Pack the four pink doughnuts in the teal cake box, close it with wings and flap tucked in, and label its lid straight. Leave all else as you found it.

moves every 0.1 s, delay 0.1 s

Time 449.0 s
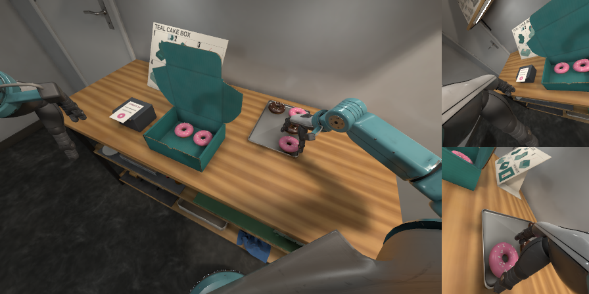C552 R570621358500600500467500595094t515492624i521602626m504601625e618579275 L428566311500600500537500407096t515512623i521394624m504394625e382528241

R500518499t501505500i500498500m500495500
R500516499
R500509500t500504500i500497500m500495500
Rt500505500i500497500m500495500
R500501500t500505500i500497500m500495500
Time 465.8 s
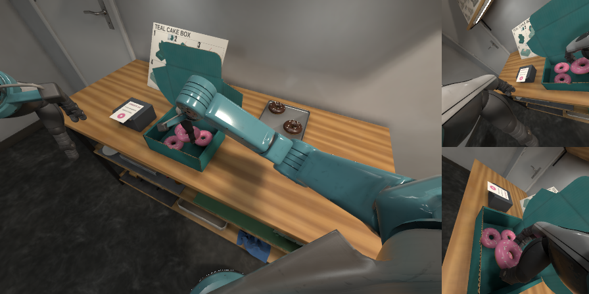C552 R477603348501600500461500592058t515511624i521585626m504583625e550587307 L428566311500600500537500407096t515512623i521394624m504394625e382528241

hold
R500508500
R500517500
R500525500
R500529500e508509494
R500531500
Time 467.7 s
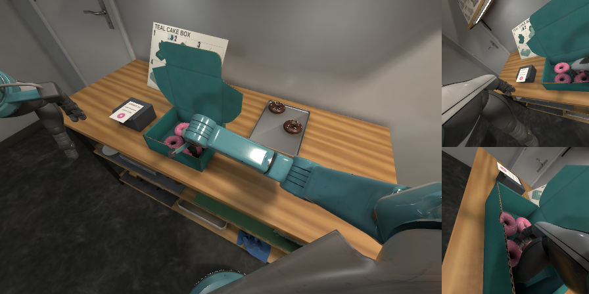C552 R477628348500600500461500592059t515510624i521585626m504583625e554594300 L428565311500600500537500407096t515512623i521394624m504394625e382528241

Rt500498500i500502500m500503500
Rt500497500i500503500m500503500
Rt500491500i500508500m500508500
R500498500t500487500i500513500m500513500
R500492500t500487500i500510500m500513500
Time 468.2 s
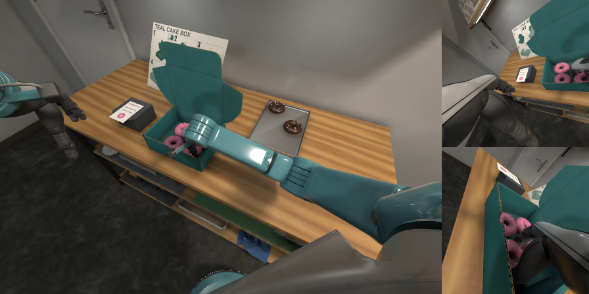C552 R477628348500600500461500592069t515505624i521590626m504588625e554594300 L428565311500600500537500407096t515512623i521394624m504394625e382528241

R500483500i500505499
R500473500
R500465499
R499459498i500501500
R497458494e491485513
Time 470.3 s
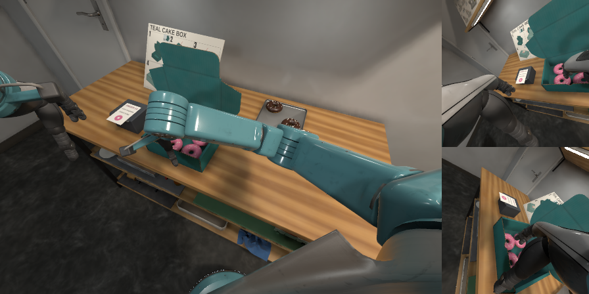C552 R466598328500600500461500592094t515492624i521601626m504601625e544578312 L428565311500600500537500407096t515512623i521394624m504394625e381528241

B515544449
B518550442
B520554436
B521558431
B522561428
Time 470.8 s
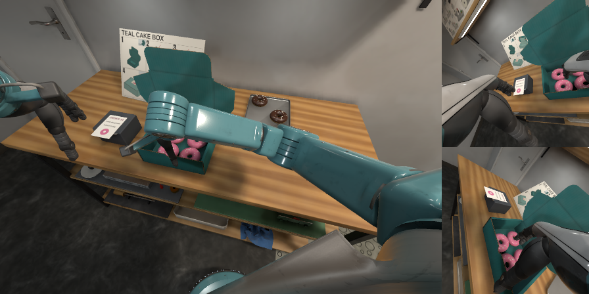C552 R467598328500600500461500592094t515492624i521601626m504601625e544578312 L428565311500600500537500407096t515512623i521394624m504394625e382528241

B523562426
B523562426
B523562427
B522560429
B521557432
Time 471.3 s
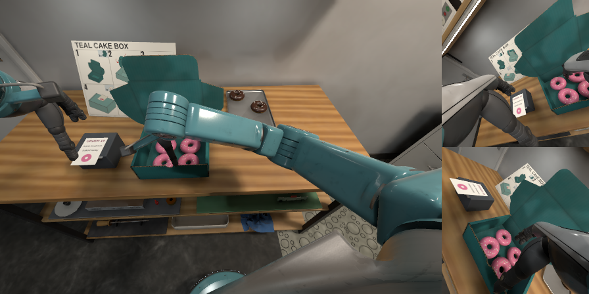C552 R467598328500600500461500592094t515492624i521601626m504601625e544578312 L428565311500600500537500407096t515512623i521394624m504394625e381528241

B519553437
B517548443
B515542450
B512535459
B509528468
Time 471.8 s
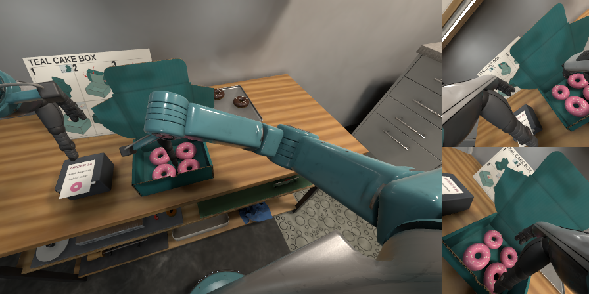C552 R467598328500600500461500592094t515492624i521601626m504601625e544578312 L428566311500600500537500407096t515512623i521394624m504394625e382528241

B506520477
B503511487
hold
hold
hold
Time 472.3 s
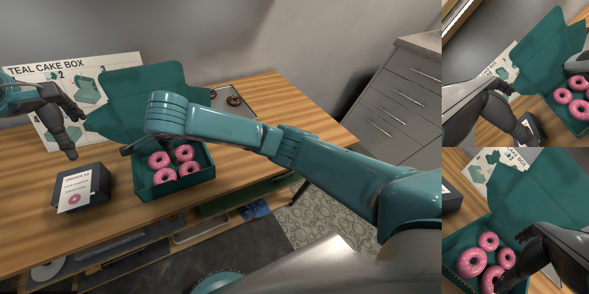C552 R467598328500600500461500592094t515492624i521601626m504601625e544578312 L428566311500600500537500407096t515512623i521394624m504394625e382528241

hold
hold
hold
R503499502502496500500t500502500i500499500m500499500 L498495503502500497500t500499500i500501500m500502500
R507498504504492500500t500507500i500493500m500493500 L495489506505501493500t500493501i500507501m500507500
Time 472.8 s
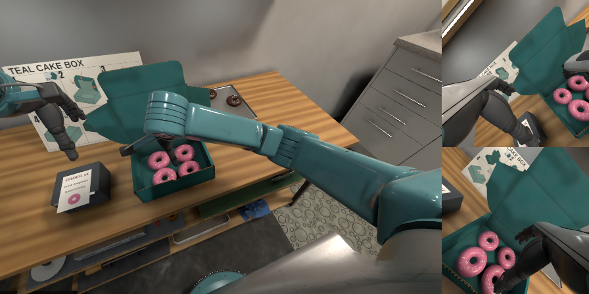C552 R467598328500600500461500592094t515492624i521601626m504601625e544578312 L428565311500600500537500407096t515512623i521394624m504394625e381528241

R511497506507487500500t500512500i500489500m500488500 L493483510508501488500t500488501i500512501m500512500
R514496508509483501500t500511500i500490500m500488500 L491479513510501484500t500485501i500514501m500512500
R516496509511481501500t500511500i500490500m500488500 L490476515511501482500t500487500i500512500m500512500
R517496509511481500500t500512500i500490500m500488500 L489475515512501482500t500488500i500511500m500512500
R516496509511481500500t500511500i500490500m500488500 L489475516513502482500t500487500i500511500m500512500
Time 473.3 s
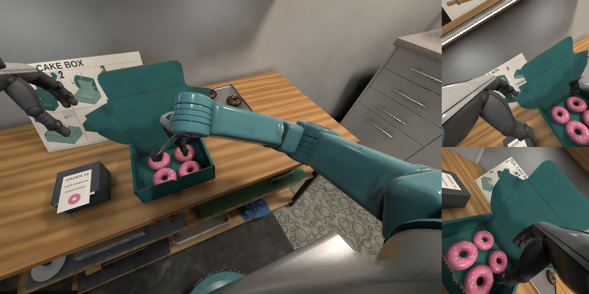C552 R473596332498599514439487578067t515506625i521588626m504587626e557577315 L425556318523596514536505407071t515496624i521411626m504408625e378531233

R516496509510480501500t500510500i500490500m500495500 L491476518512502482500t500487500i500511500m500512500
R517496510510480501500t500502500i500495500m500495500 L498481526511501483500t500489500i500512500m500512500
R517496510511480501500t500503500i500496500 L507487535509501486500t500499500i500502500m500501500e505504515
R517496510511481501500t500501499i500497499m500498499 L516496539506500492500t501488498i500509498m500504499
R517496510511481500500t500506499i500494499m500498499 L521503538503500497500t500498500i500503500m500504500
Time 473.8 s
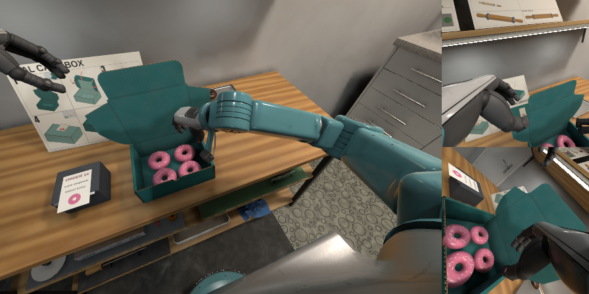C552 R481594338488594532416474547043t515517625i521576626m504575626e578573314 L424544331552580531536513408039t515480625i521427626m504425625e377535232

R517497510511480500500t500501500i500499500m500499500 L519507530t500498500m500505500
R517497511510480501500i500502500m500500501 L513505520t500496500i500503500m500502500
R517496511510480501500 L506502509t501482495i500512497m500505498
R517496511511480500500 Lt499501500i500499500m500501500
R518496510511480500500 L500500500
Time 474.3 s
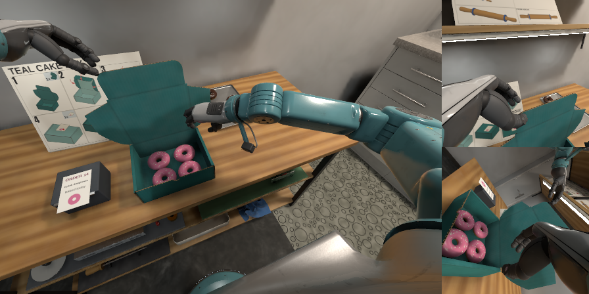C552 R490592344474586543406468507040t515519624i521574625m504574626e596564311 L432546345554578533536514408023t516470623i521434624m504430625e383536244

R518496510510480501500
R517496511510481501500
R515496512510483500500
R515497511510483500500
R515497510510481500500
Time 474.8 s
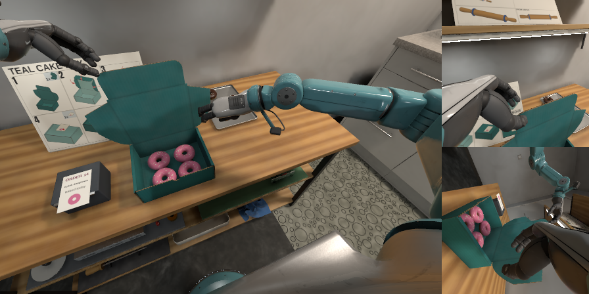C552 R499589351456576547411470465040t515519624i521575625m504574626e606554308 L432546345554578533536514408032t514476624i521430625m504430625e383536244

R516496510511480501500
R516496510511479501500
R516496511511479501500
R516496512511480501500
R516496512511480500500
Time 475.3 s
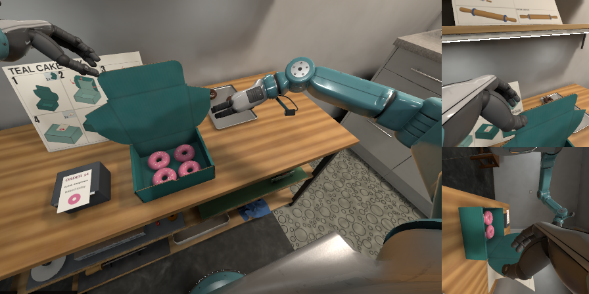C552 R507587356439567542429478433040t515519624i521575625m504574626e605558307 L432546345554578533536514408032t514476624i521430625m504430625e383536244

R517496512512480500500
R516496512511481500500
R515497512510482500500
R513497510509485500500
R510498507507489499500
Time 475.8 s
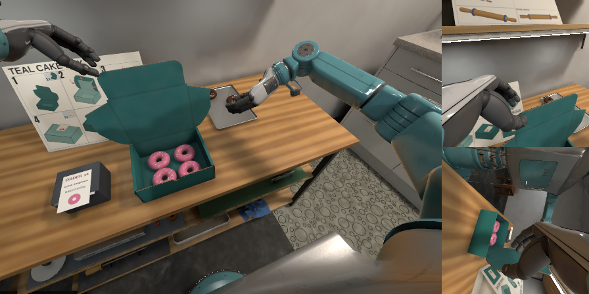C552 R515584362425559530458493409040t515519624i521575625m504574626e597559312 L432546345554578533536514408032t514476624i521430625m504430625e383536244

R506499504504494499500
hold
hold
L501501501
L504506503t501496500i500505500m500505500
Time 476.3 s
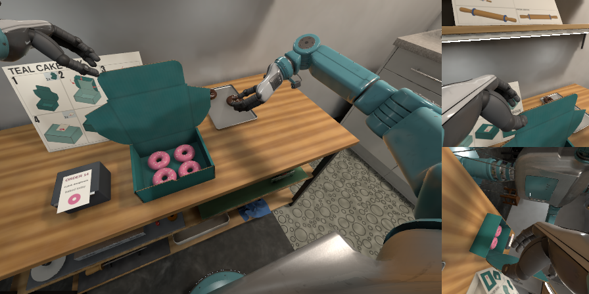C552 R518583363422557526468500405040t515519624i521575625m504574626e594558314 L432546345554578533536514408032t514476624i521430625m504430625e383536244

R500500501500499500500 L508512505
L511515506t500496500i500505500m500505500
R500500500500500500500 L512516506t500496500i500505500m500505500
L510514506i500505500m500505500
L507510505t500497500i500505500m500505500
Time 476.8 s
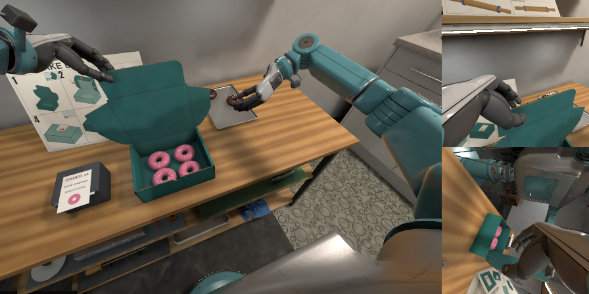C552 R518583363422557526469500405040t515519624i521575625m504574626e594558315 L437552348554578533536514408019t515471624i521437625m504437625e385539247

L504506503t500497500i500505500m500505500
Lt500496500i500505500m500505500
Lt500496500i500506500m500505500
Lt500496500i500506500m500505500
Lt500496500i500506500m500505500
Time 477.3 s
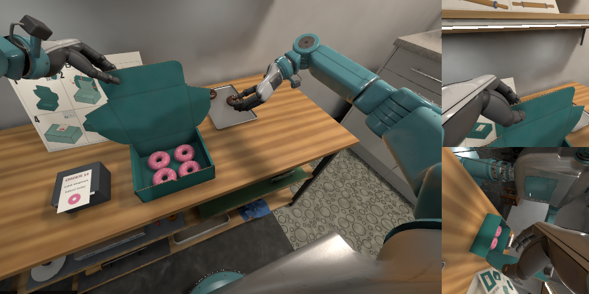C552 R518583363422557526469500405040t515519624i521575625m504574626e594558315 L438555349554578533536514408006t515466624i521445626m504445625e386540249

Lt500496500m500504500
Lt500496500
Lt500497499i500505498m500501499
Lt501490496i499510496m500503498
L500500499t502483493i498514494m500505497
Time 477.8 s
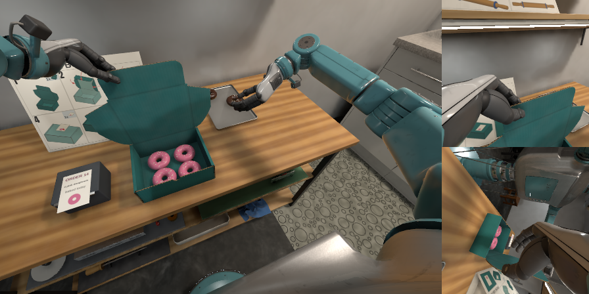C552 R518583363422557526469500405040t515519624i521575625m504574626e594558314 L438555349554578533536514408000t515464625i521449626m504449625e386540249

L501501497503500501500t502481492m500505497
L502501493507500503500i499514494
L504502488511500505500t502482493
L506503485514500505500m501505498
L506504485516500506500e492515483
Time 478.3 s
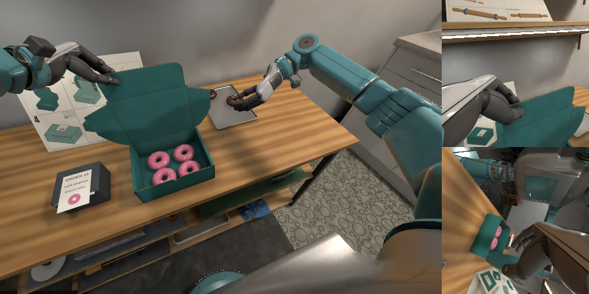C552 R518583363422557526469500405040t515519624i521575625m504574626e594558314 L439555345550576543536527411000t516462623i520449626m504450624e383542245

L506506486517500507500e494518484
L506507486517500507500
L506509487517500507500
L505510489517500507500
L505511490516500507500
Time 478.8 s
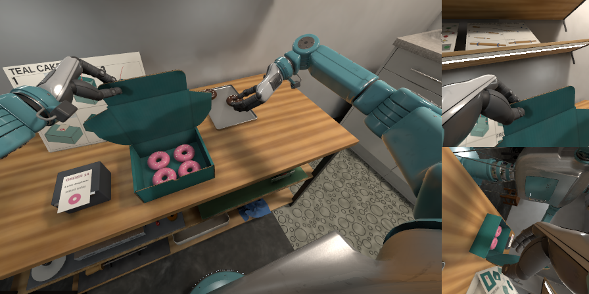C552 R518584364422557526469500405040t515519624i521575625m504574626e594558315 L442556339541563566531558425000t516461623i521448626m504450625e381553237

L505512490516500507500t500484494i499516493
L505514491517500507500
L504516492517500507500e509534485
L504517493517500507500
L503518494517500507500
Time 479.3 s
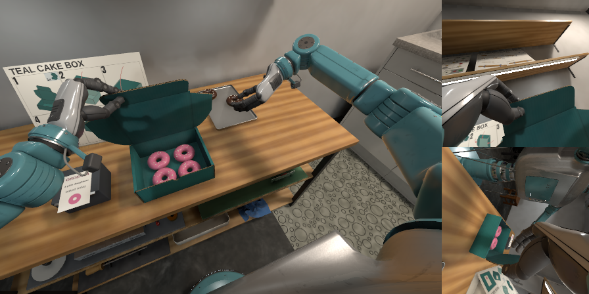C551 R518583364422557526469500405040t515519624i521575625m504574626e594558315 L444559333533542585520584450000t517460623i521447626m504450625e384573228

L503519495516500507500t498485494i499518492
L503518495516500507500e524539483
L502518495516499507500e525536484
L501520496516499506500e520525488
L500521497516499506500e509510497
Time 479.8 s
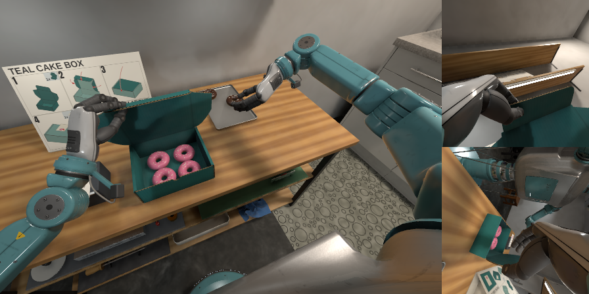C552 R518583363422557526469500405040t515519624i521575625m504574626e594558315 L446564329529520593510597476000t515460623i516448626m504448625e393588220

L501521498515500507500
L501520499514500507500m500508496
L500516499512501505500
L500512499508501503500
L500508500504500502500
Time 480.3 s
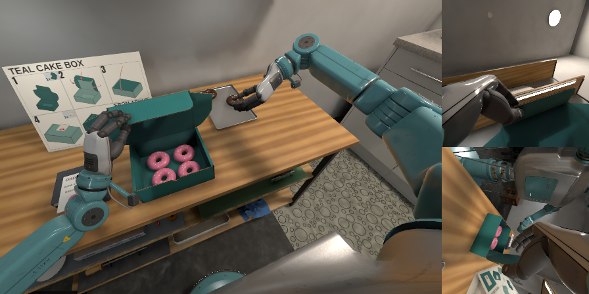C552 R518583363422557526469500405040t515519624i521575625m504574626e594558315 L447571328529497596499600503000t514462624i517449625m503448625e395590222

hold
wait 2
Lt501491497i503509497m501504498
L499503499t500499500i500501500m500501500
L498499493t500501500i499499500m500499500
L496495486497500500500t500501500i498499500m500499500
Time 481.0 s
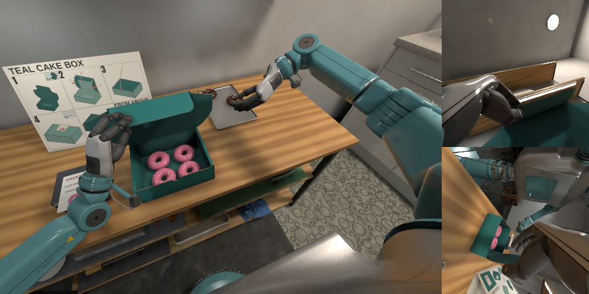C552 R518583363422557526469500405040t515519624i521575625m504574626e594558315 L447572327529495596498600506000t514463624i518448626m503447626e396590222

L491492482491498505500t500502499i499499499m500498499
L487491482485497509500t500503500i499498499m500498499
L489493487483497510500t500508500i500487500m500490500
L492497492484498510500t501513501i502483499m500490500
L493497495485498510500t501517501i505479498m500488500e487483488
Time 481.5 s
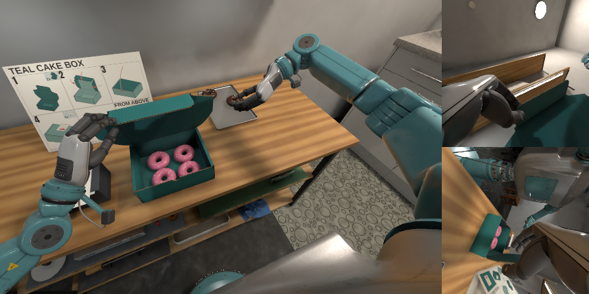C552 R518583363422557526469500405040t515519624i521575625m504574626e594558315 L442569319524519595486598484015t514468624i516437626m503439626e388584210

L494496495485498510500t501511500i505483496m501489499e479469496
L494497495484498510500t501505500i504494499m501489499
L492498496483498510500i501503501m502492499
L491498496482498512500i500506502m501498500
L490497496481498513500m500502500
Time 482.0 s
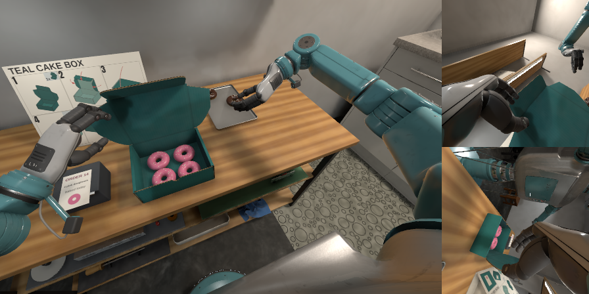C552 R518583363422557526469500405040t515519624i521575625m504574626e594558314 L438568316514550585469584456043t515481624i521423624m504423625e378567208

R497500502 L489496495480499515500i500502501
R491501505501500500500 L489494493481501518500
R486501508 L489492492484505520500
R482501509502500501500 L490488491488510522500
R479501511 L490486491492514523500
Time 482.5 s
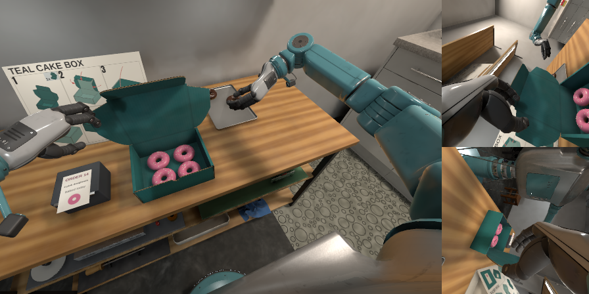C552 R513583366422557526469501405040t515519624i521575625m504574626e590558316 L431566312495576565445552435040t515481624i521426626m504426625e372541210

R479501512502501501500 L491486492496517522500
R480501511 L491489495499520520500
R483501509502500500500 L489495500502521517500
R486501507502500500500 L488501505503520515500
R491501505 L486507510504520512500
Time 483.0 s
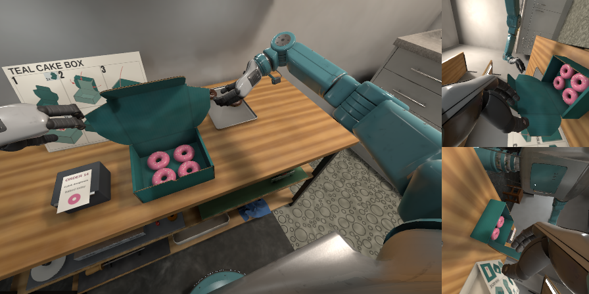C552 R503584372421555528469504405040t515519624i521575625m504574626e579558320 L425561309489574566412524459040t515481624i521426626m504426625e373529207

L486511513505520510500e499517510
Re502497500 L484515516506521508500e499521514
L482520520507523508500
L480523524508525507500
L479526526509525506500
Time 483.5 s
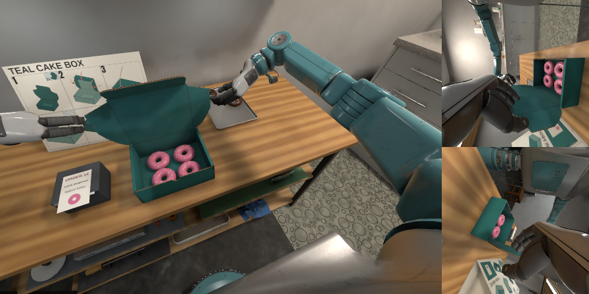C552 R502584372421555529468504405040t515519624i521575625m504574626e577557321 L417569319505566575400510498040t515481624i521426626m504426625e373536214

L479526527509524505500
L479525527509523505500
L480524525508521505500e521522548
L484520520506517504500e523519543
L489515514503511503500e520512533
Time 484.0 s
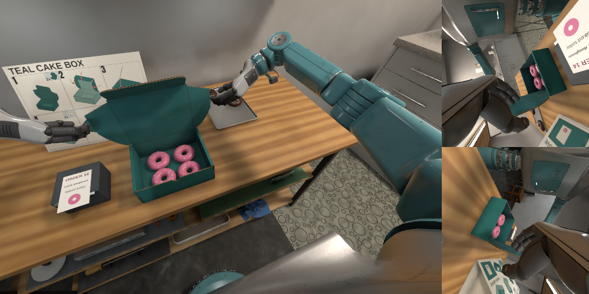C552 R502584373421555529468504405040t515519624i521575625m504574626e577557321 L408582332534555576409499541040t515481624i521426626m504426625e380549236

L494507507501505503500
hold
hold
hold
R500500500
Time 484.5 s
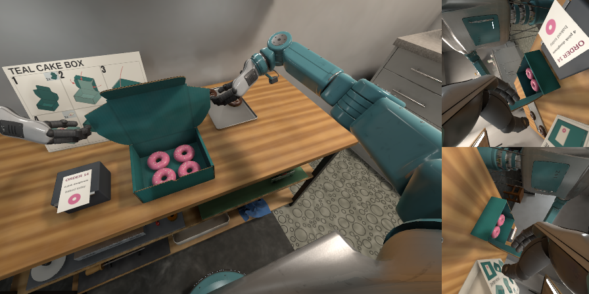C552 R502584372421555529468504405040t515519624i521575625m504574626e577557321 L406584335538555574412496548040t515481624i521426626m504426625e385552246

Le502508500
Le504514501
Le505516501
Le506515502
Le507514503
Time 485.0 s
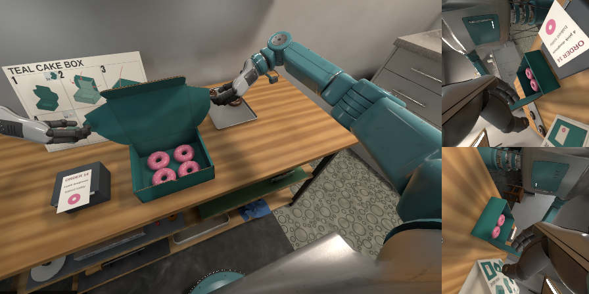C552 R502584372421555529468504405040t515519624i521575625m504574626e577557321 L406584334538555574412496548040t515481624i521426626m504426625e386556246

Le508514504
Le509514504
Le510513505
Le510512506
Le511512506
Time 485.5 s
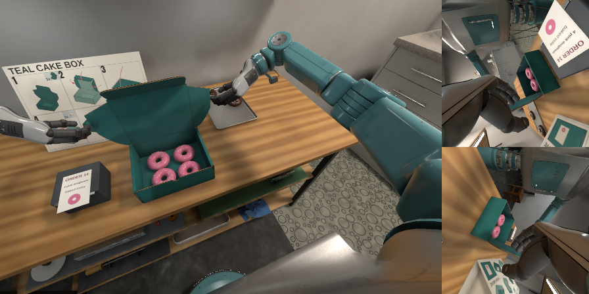C552 R502584372421555529468504405040t515519624i521575625m504574626e577557321 L406584334538555574412496548040t515481624i521426626m504426625e391564248

hold
Le505504503
hold
hold
hold
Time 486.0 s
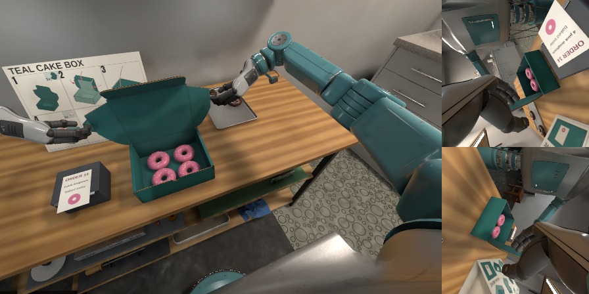C552 R502584372421555529468504405040t515519624i521575625m504574626e577557321 L406584334538555574412496548040t515481624i521426626m504426625e394567250

hold
Re497506499
Re494511498
Re493513497
Re491513498
Re491512497
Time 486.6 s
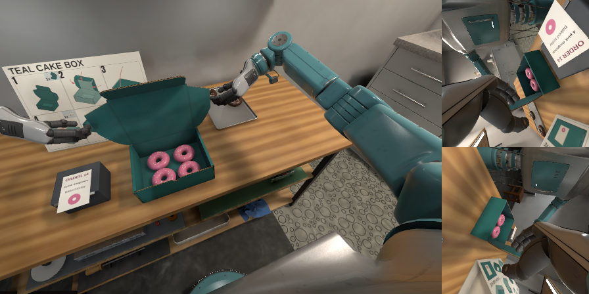C552 R502584372421555529468504405040t515519624i521575625m504574626e575561320 L406584335538555574412496548040t515481624i521426626m504426625e394567250

Re490511497
hold
Re496505499
hold
hold
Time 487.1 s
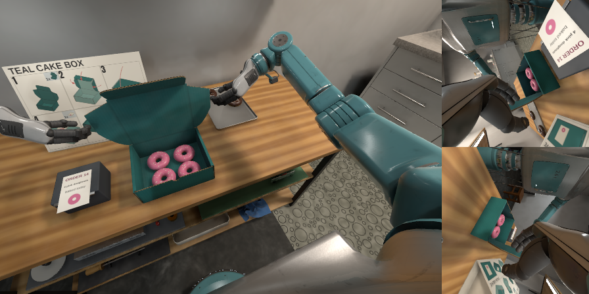C552 R502584372421554529468504405040t515519624i521575625m504574626e571566319 L406584334538555574412496548040t515481624i521426626m504426625e394567250

hold
R492500498499500500500 L508500504
R483500495498500499500 L516500508499500499500
R478500494497500499500 L521500511497500499500
R476499493497500499500 L522499512497499499500
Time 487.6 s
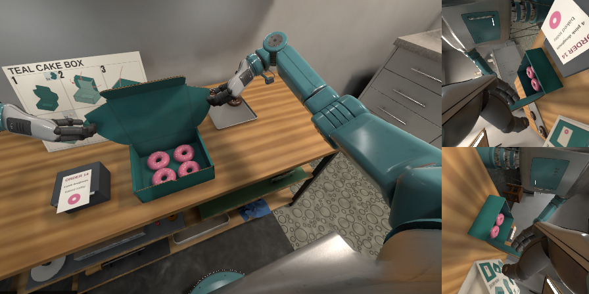C552 R497584371422556527468502405040t515519624i521575625m504574626e569566320 L410584337538556574412497548040t515481624i521426626m504426625e395568251

R478499493498502499500 L521499510498498499500
R481499493498505499500 L520500507498496499500
R489500492499510500500 L514501502498491499500
R496500491500514500500 L509500497499486500500
R500500491500516500500 L507500494500483500500
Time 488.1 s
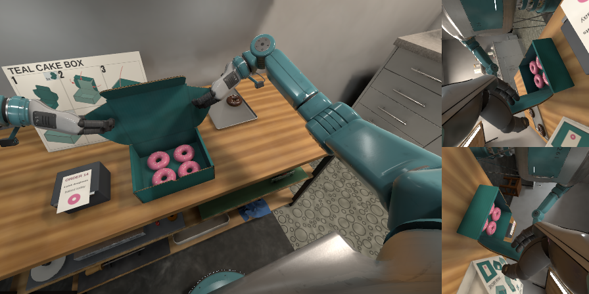C552 R488584367426558534458500409040t515519624i521575625m504574626e567570318 L420584340531558575408501538040t515481624i521426626m504426625e399571252

R500500491500517500500 L507500493501483500500
R499500491500518500500 L506500494501483500500
R499500491500518501500e522509488 L507500494500482500500t500499500
R498500490500518501500m500500499 L509500494500482499500
R497500490500517500500 L509500494500483500500m500500501
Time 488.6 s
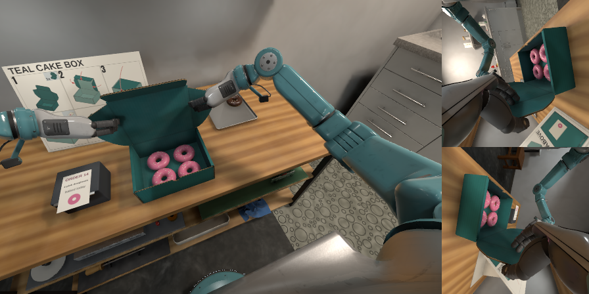C552 R488584363441558556431500428042t515518624i521575625m504574626e579578311 L422584337505558581400500506042t515482624i521426626m504426625e396582239

R496500489500516500500t501503500 L511500495500484500500t500497500
R495500487500514500500t500503499 L513500494500486500500t500497500i500501500
R494499483500509501500t500508499i500498500m500499500 L516499492501490500500t500493499i500504499m500501499
R494499482500505501500t500513499i500495500m500498500 L516499492501494500500t500487498i500507499m500502499
R496500489m500497500 L511500495t500485498i500508499m500503499
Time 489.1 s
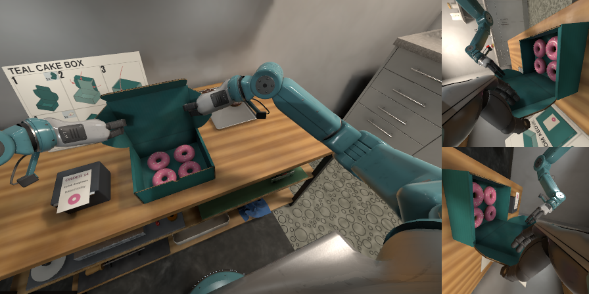C552 R487584356456557569415499447040t516518624i521573625m504573625e585581307 L428584333484557580402500480038t516481624i521430625m504427625e397588232

R498501496t500510499i500496499 Lt499500501i500496501m500499501
Rt499497500i500504500m500502500 Li500493501
Lt498506501
Rt499495501 L500500500499500500500m500499500
Rt499498501
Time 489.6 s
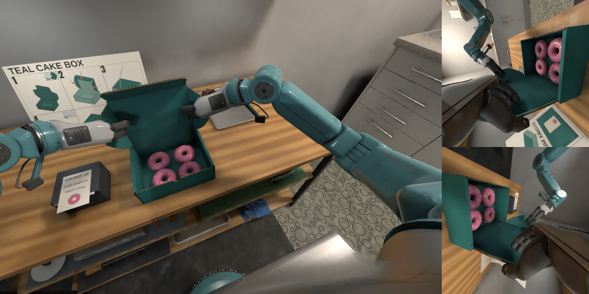C552 R486584355456557569415499447040t515519624i521574625m504574625e585581307 L429584333484557580402500480042t515483625i521426626m504426626e398588232

hold
Lt499498500
Ri500499500m500499500 L501500500t500498500i500503500m500503500
R499500499t500503499i500496500m500496500 L502500500500501500500i500506500m500505500
R498500497500498500500 L504501499501503500500m500505500
R498500496500497500500t500502499i500496500m500496500 L504501499501503500500i500506500m500505500
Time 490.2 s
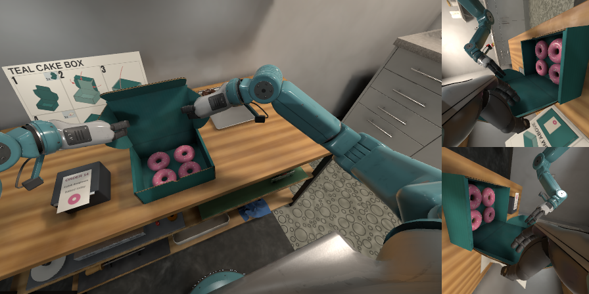C552 R486584355456557569415499447041t515516625i521572625m504572625e585581307 L430584333485558580402501481039t515484625i521430626m504429626e398588232

R498501496501496500500t500501500i500496500m500496500 L504501499500503501500i500506500m500505500
R497501496501496500500i500496500m500496500 L505501498500504501500i500506500m500505500
R497501495501495500500t500501500i500496500m500496500 L506501498501504500500i500506500m500506500
R496501494501495501500i500496500m500496500 L507501498501505500500i500506500m500506500
R496501494501494501500i500496500m500496500 L508501498501506500500i500506500m500506500
